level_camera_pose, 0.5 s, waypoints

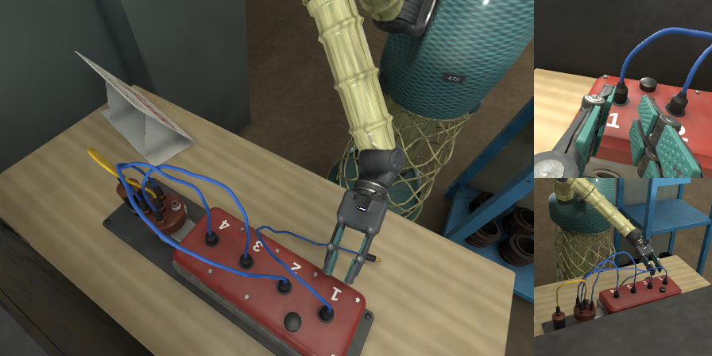R 144 536 176, -40 39 -83, -85 18 49, 29. Camera 1566, 1 81 59, 100 -1 0
R536634294460539417415518549029

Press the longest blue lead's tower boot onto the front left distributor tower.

R545636304460573445445529579029
